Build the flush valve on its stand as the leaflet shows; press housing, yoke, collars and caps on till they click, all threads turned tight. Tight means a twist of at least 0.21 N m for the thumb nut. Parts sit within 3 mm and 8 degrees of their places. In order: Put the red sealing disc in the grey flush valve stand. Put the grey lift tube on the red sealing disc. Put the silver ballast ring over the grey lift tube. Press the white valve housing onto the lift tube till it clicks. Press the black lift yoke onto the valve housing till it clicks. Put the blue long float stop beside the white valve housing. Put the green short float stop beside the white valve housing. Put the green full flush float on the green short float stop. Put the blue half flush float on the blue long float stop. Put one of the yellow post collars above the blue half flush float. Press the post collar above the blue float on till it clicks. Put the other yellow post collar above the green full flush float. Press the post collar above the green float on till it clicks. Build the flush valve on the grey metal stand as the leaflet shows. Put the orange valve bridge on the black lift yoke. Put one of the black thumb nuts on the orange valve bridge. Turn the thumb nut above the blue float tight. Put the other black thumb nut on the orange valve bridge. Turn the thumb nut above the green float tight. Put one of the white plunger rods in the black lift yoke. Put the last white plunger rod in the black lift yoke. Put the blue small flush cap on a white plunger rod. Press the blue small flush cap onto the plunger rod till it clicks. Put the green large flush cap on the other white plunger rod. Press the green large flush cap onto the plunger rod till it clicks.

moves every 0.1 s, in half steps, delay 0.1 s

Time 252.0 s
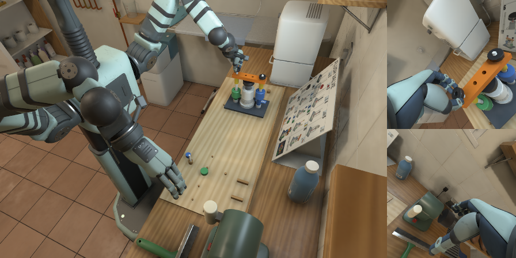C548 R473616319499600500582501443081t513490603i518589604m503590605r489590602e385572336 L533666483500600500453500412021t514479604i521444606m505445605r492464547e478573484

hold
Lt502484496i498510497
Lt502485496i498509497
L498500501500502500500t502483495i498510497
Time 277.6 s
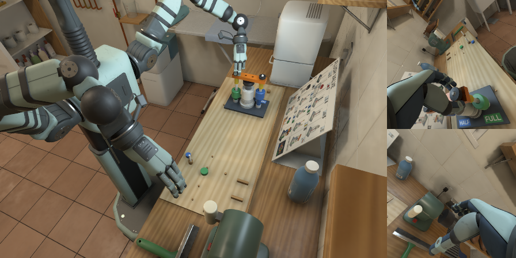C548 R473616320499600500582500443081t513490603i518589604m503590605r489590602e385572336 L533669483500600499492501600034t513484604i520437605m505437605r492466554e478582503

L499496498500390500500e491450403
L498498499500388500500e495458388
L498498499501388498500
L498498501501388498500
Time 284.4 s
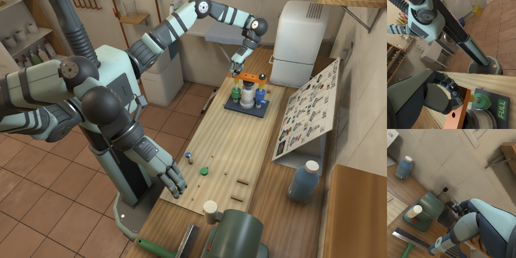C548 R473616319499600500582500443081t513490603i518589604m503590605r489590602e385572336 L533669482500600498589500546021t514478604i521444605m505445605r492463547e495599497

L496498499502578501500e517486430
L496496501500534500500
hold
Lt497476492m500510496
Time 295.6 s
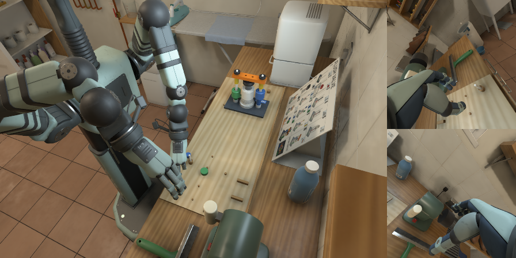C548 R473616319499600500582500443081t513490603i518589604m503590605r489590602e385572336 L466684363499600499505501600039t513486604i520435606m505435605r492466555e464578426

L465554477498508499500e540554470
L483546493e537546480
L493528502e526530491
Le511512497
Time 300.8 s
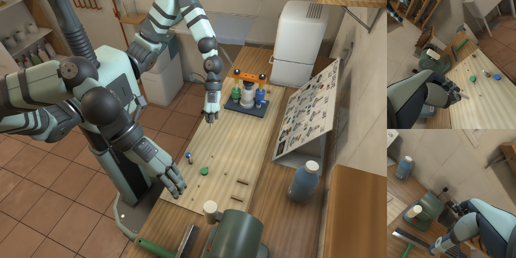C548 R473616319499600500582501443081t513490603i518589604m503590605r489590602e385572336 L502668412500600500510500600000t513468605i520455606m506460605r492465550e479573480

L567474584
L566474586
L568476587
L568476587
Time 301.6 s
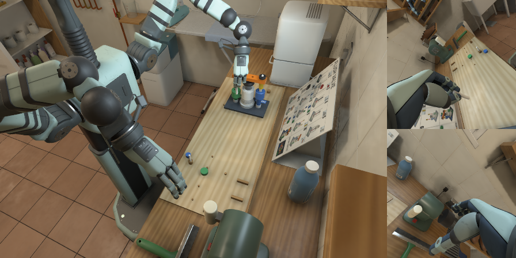C548 R473616319499600500582500443081t513490603i518589604m503590605r489590602e385572336 L531659449501600502510498599000t513468604i520455606m506459605r492465549e476577498

L566480586
L564484581
L555490575502498501500
L541502558
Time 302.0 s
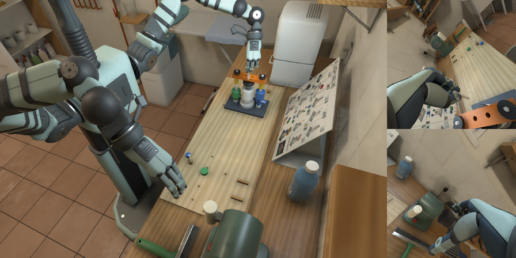C548 R473616319499600500582500443081t513490603i518589604m503590605r489590602e385572336 L545655468501600504510496599000t513468604i520455606m506459605r492465549e480583501

L527514537
L511512518
hold
hold
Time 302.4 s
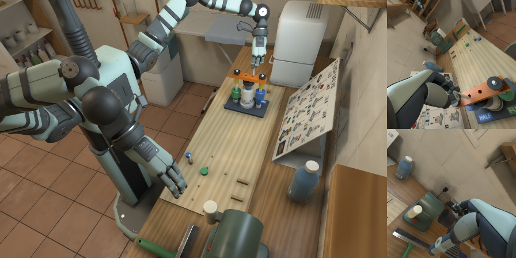C548 R473616319499600500582501443081t513490603i518589604m503590605r489590602e385572336 L551658475500600504509496599000t513468604i520455606m506459605r492465549e485589502

hold
hold
hold
L497498497
L495498496
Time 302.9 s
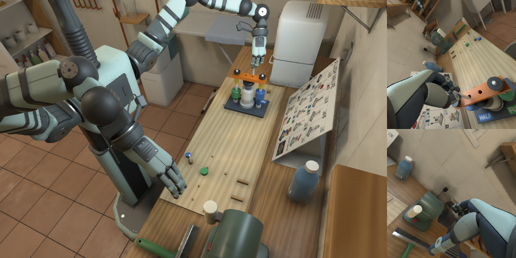C548 R473616319499600500582500443081t513490603i518589604m503590605r489590602e385572336 L550658475500600504509496599000t513468604i520455606m506459605r492465549e485588501

hold
hold
hold
L496498499
L496498501496500501500
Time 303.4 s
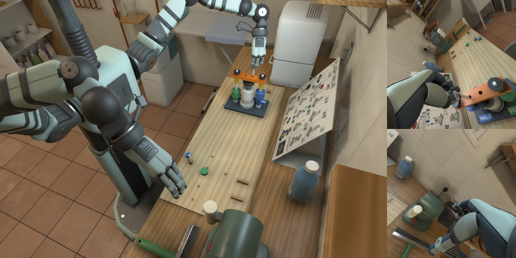C548 R473616319499600500582500443081t513490603i518589604m503590605r489590602e385572336 L550658474501600504509496599000t513468604i520455606m506459605r492465549e485588501

L494500505486502504500
L494502505484502506500
hold
hold
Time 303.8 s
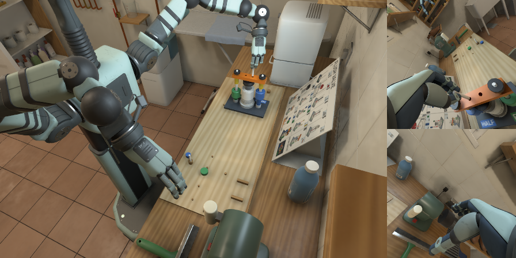C548 R473616320499600500582500443081t513490603i518589604m503590605r489590602e385572336 L550658475498600496510504599000t513468604i520455606m506459605r492465549e485592505

L496496499
hold
hold
hold
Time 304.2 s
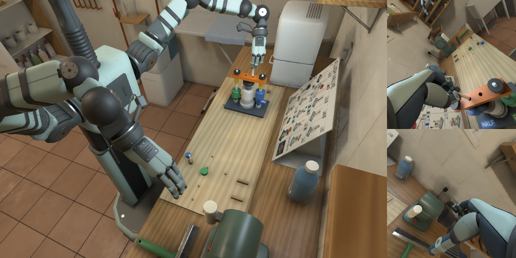C548 R473616319499600500582501443081t513490603i518589604m503590605r489590602e385572336 L550658475498600496510504599000t513468604i520455606m506459605r492465549e485592505

hold
L496500501
hold
hold
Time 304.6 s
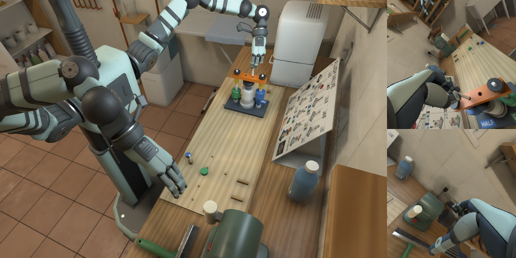C548 R473616319499600500582500443081t513490603i518589604m503590605r489590602e385572336 L550658475498600496510504599000t513468604i520455606m506459605r492465549e485592505

hold
L496498501500498500500
hold
L498500501
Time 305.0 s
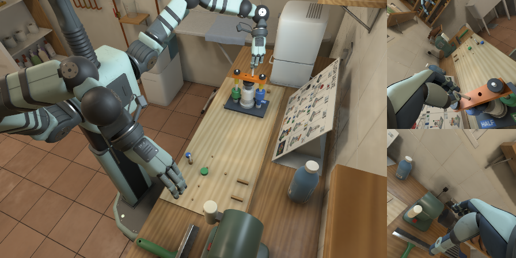C548 R473616319499600500582501443081t513490603i518589604m503590605r489590602e385572336 L550658475498600496509504599000t513468604i520455606m506459605r492465549e485592505

L498502499
L496504499
L496506499
L496508501
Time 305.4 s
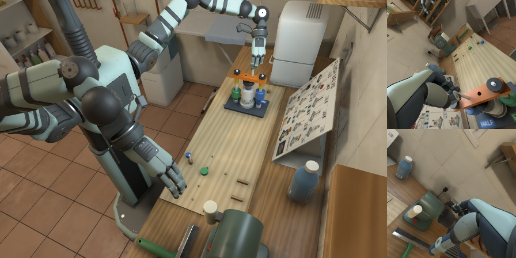C548 R473616319499600500582500443081t513490603i518589604m503590605r489590602e385572336 L550659475498600496509504599000t513468604i520455606m506459605r492465549e485593505

L496506501498500499500
L496504499
L496500499
hold
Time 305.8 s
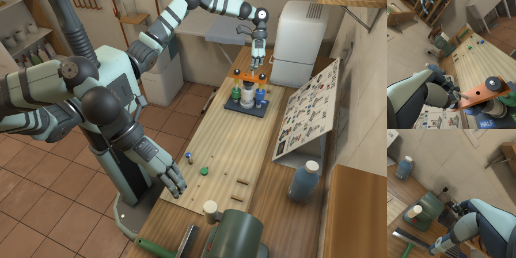C548 R473616319499600500582500443081t513490603i518589604m503590605r489590602e385572336 L550661475498600495509505599000t513468604i520455606m506459605r492465549e486593506

hold
hold
hold
L496496499
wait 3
L496506499
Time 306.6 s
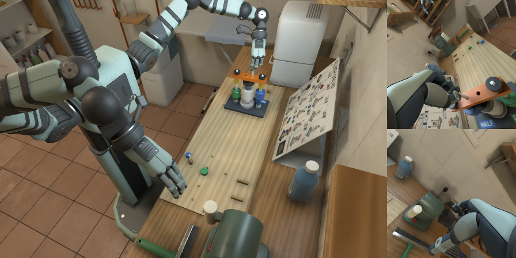C548 R473616319499600500582500443081t513490603i518589604m503590605r489590602e385572336 L550661475498600495509505599000t513468604i520455606m506459605r492465549e486593506

L496514499
L496518499
L498516499
L498510499
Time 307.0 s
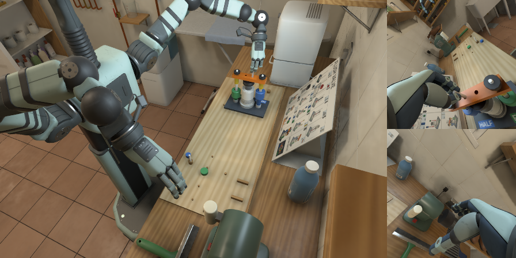C548 R473616319499600500582500443081t513490603i518589604m503590605r489590602e385572336 L550664475498600495509505599000t513468604i520455606m506459605r492465549e486594506

hold
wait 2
Lt501497499i499503499
Lt500501500i500501500
Li500499500m500499500
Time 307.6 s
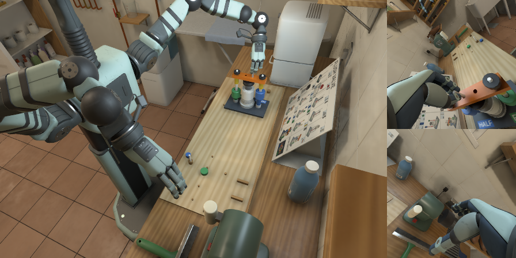C548 R473616319499600500582500443081t513490603i518589604m503590605r489590602e385572336 L550665475498600495509505599000t513468604i520455606m506459605r492465549e487595506

hold
Lt500501500i500499500m500498500
Li500498500m500498500
Lt500505500i500494499m500493500
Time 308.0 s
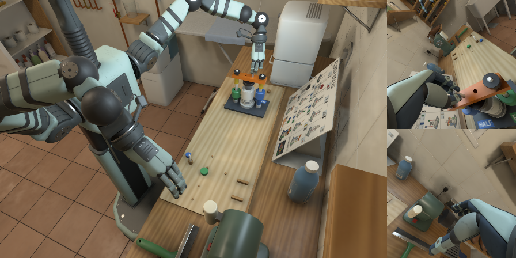C548 R473616319499600500582500443081t513490603i518589604m503590605r489590602e385572336 L550665475498600495509505599002t513470604i521453606m506458605r492465549e487595506

Lt500508500i500490499m500485500r500501503
Lt500511500i499487499m500480500r500501504
Lt500512500i499489500r500501505
hold
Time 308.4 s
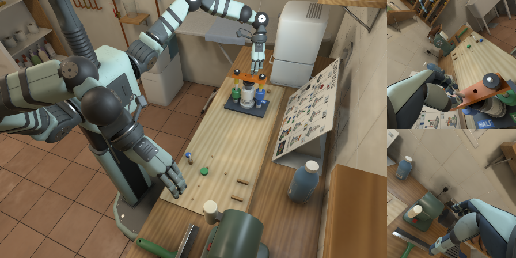C548 R473616319499600500582500443081t513490603i518589604m503590605r489590602e385572336 L550665475498600495509505599019t513476604i521444605m506446605r492466552e487595506

hold
Lt500501500
Lr500500501
hold
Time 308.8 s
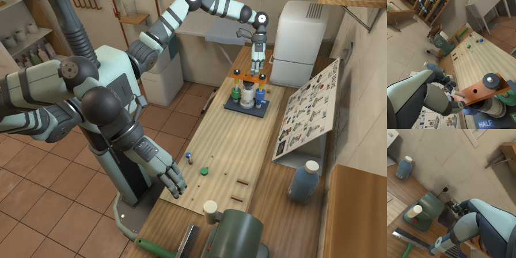C548 R473616319499600500582500443081t513490603i518589604m503590605r489590602e385572336 L550665475498600495509505599034t513484604i520438605m506437605r492467555e487595506

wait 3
L488494499
L476492497
L462494489500502500500
L450498479500506500500
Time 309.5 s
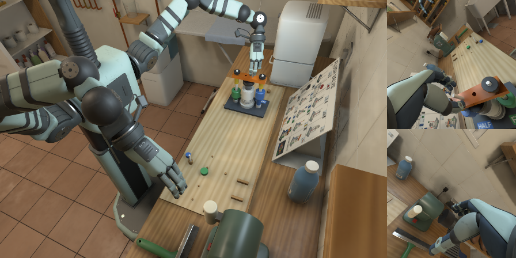C548 R473616319499600500582501443081t513490603i518589604m503590605r489590602e385572336 L547664474498600495509505599034t513484604i520438605m506437605r492467556e485593506

L441504466502508499500
L430510454502510499500
L421514443501514498500
L417516436500514500500e487458459
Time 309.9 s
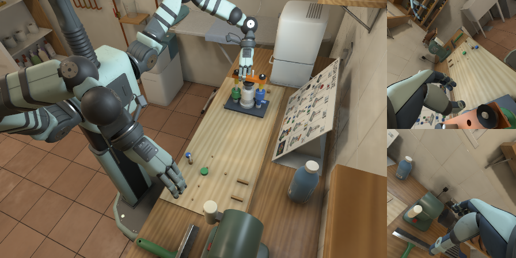C548 R473616319499600500582501443081t513490603i518589604m503590605r489590602e385572336 L533666464498600496517504598034t513484604i520438605m506437605r492467556e479584505

L415518429500514500500e496452434
L416520425500514500500e501456419
L417520421501516498500e502464415
L421520422501516498500e501474425
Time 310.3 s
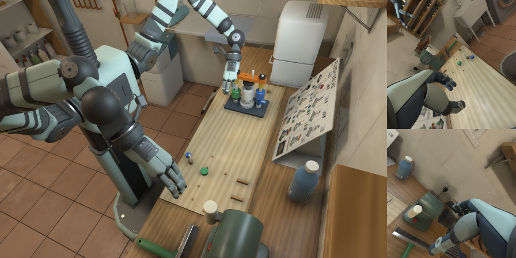C548 R473616319499600500582500443081t513490603i518589604m503590605r489590602e386572336 L518670450498600497526504596034t513484604i520438605m506437605r492467556e478576493

L423520423500516500500
L423522423500514500500
L423524421500514500500
L426524420501516498500
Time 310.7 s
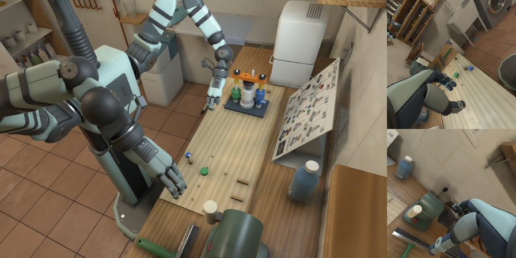C548 R473616319499600500582501443081t513490603i518589604m503590605r489590602e385572336 L502674433499600497537503593034t513484604i520438605m506437605r492467556e478572479

L429524416501516498500
L431524415500514500500
L432526413498514499500
L436530414499516498500e516522432
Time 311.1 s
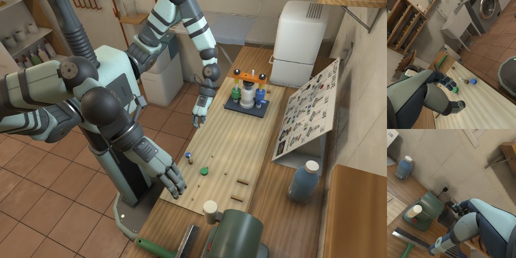C548 R473616319499600500582501443081t513490603i518589604m503590605r489590602e386572336 L487680415499600498547502589034t513484604i520438605m506437605r492467556e480572465

L443534417501516498500
L454540422500514500500
L470546439498510499500
L485548464
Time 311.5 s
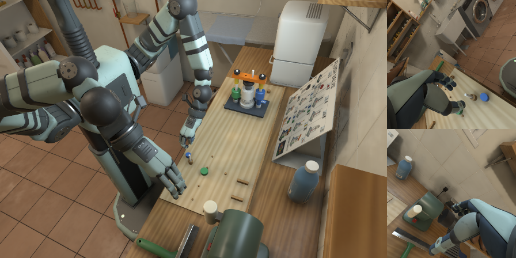C548 R473616319499600500582500443081t513490603i518589604m503590605r489590602e385572336 L477688397499600499556501583034t513484604i520438605m506437605r492467556e483578449

L496538484500502500500
L499518498500502500500
hold
hold
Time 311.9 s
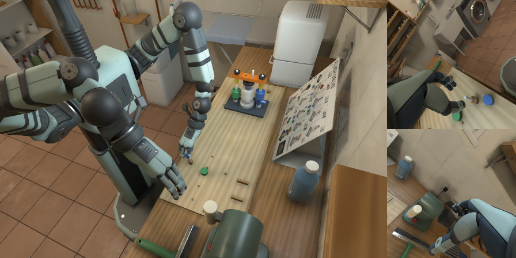C548 R473616319499600500582501443081t513490603i518589604m503590605r489590602e385572336 L476694394499600499558501582034t513484604i520438605m506437605r492467556e486584442

L499498504
L501506504t500497500i500503500m500503500
L503522505t500495500i500504500m500504500
L502532507i500504500
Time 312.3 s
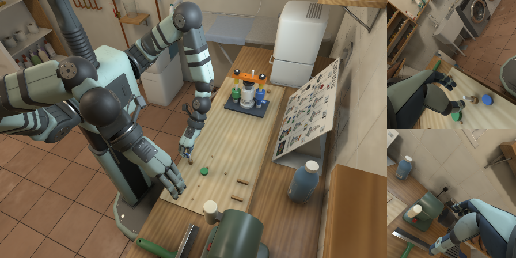C548 R473616319499600500582500443081t513490603i518589604m503590605r489590602e385572336 L476695394500600499557501582032t513483604i520439605m506438605r492467556e486585442

L500534506t500496500i500504500m500504500
L499530504t500496500i500504500m500504500
L499522502t500496500i500504500m500504500
L498514501t499496500i500504500m500504500
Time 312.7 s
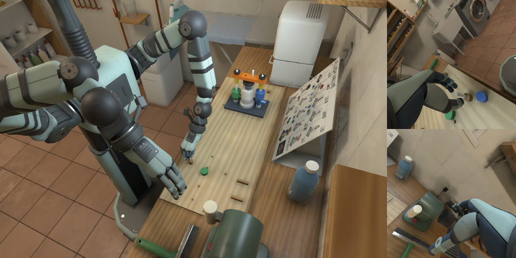C548 R473616319499600500582501443081t513490603i518589604m503590605r489590602e385572336 L477703395500600499557501582021t513477604i520444605m506444605r492467556e490591439

L498508501t499496500i500504500m500504500
L498504501t500496500i500504500m500504500
L499502502t500496500i500504500m500504500
Lt500496500i500504500m500504500
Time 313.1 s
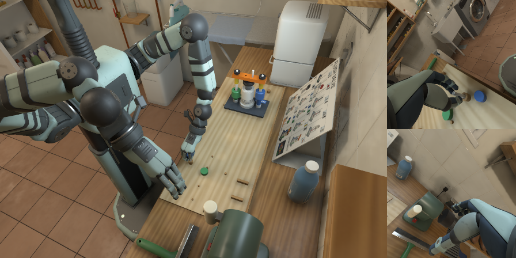C548 R473616319499600500582500443081t513490603i518589604m503590605r489590602e385572336 L477704395500600499557501582013t513473604i520448605m506448605r492467556e490592438

Lt500496500i500505500m500504500
Lt500496500i500505500m500504500
Lt500496500i500505500m500504500
Lt500495500i500505500m500504500
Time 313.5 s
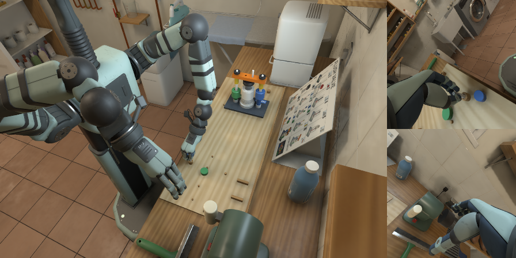C548 R473616319499600500582500443081t513490603i518589604m503590605r489590602e385572336 L477704395500600499557501582004t513469605i520454605m506452605r492467556e491592438

Lt500499500i500502500m499500500
Lt500494498i499502499m500502499r500499499
Lr500500497
Lt501492498i499503499m500504499
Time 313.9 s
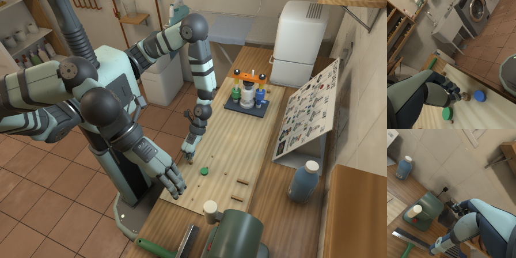C548 R473616319499600500582500443081t513490603i518589604m503590605r489590602e385572336 L477704395500600499557501582001t513468605i520456606m505453605r492466555e491592438

Lt500495499
Lr500500498
L501500502t500495498
Lr500499498
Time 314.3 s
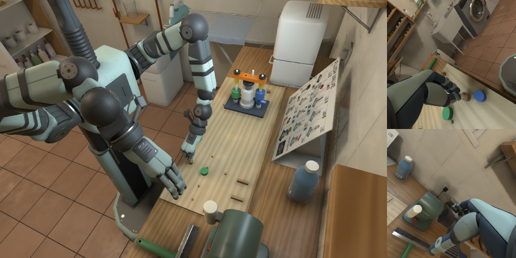C548 R473616319499600500582500443081t513490603i518589604m503590605r489590602e385572336 L477704395500600499557501582000t513467605i520456606m505454606r492466552e491592439

hold
hold
L500478506
L502456509
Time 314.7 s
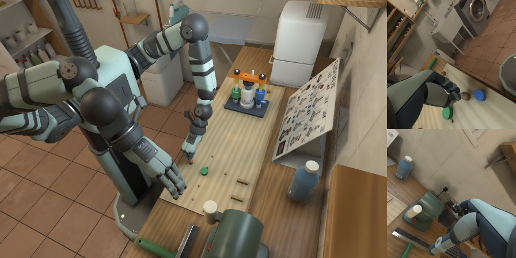C548 R473616319499600500582500443081t513490603i518589604m503590605r489590602e385572336 L477704395500600499557501582000t513467605i520456606m505454606r492466551e491593439

L502436509
L507428512t500494498m500504498
L520424531r500499499
L537428551501500498500
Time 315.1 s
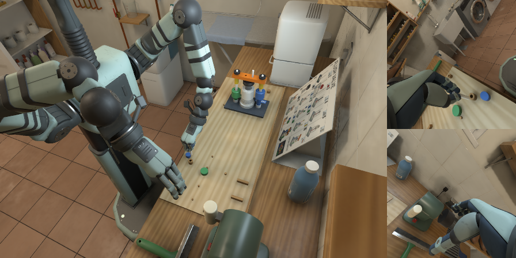C548 R473616319499600500582500443081t513490603i518589604m503590605r489590602e385572336 L479688398500600499557501582000t513467604i520456606m505454605r492465550e484580448

L550440565
L556450571
L560456574502500501500
L561460574
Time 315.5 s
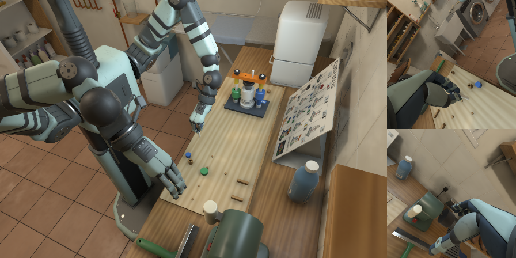C548 R473616319499600500582500443081t513490603i518589604m503590605r489590602e385572336 L489678411501600499558501582000t513467604i520456606m506454605r492465550e481574459

L559464576
L561466576502500499500
L561466576
L560466578
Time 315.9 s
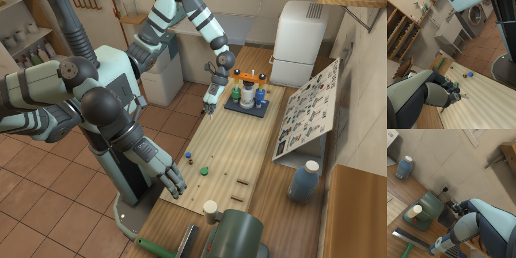C548 R473616319499600500582501443081t513490603i518589604m503590605r489590602e385572336 L502671427501600500558500582000t513467604i520456606m506454605r492465550e479572471

L559468576
L559470576502500499500
L561470576
L559470576
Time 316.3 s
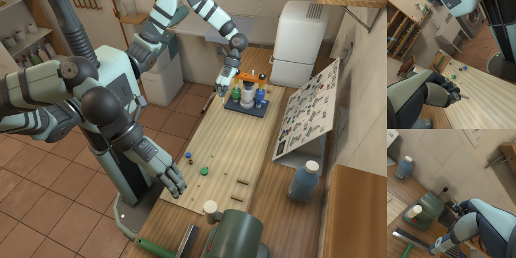C548 R473616319499600500582500443081t513490603i518589604m503590605r489590602e385572336 L515664444502600500558499582000t513467604i520456606m506454605r492465550e479573480

L558470578
L560470578502500499500
L560472578
L561474576
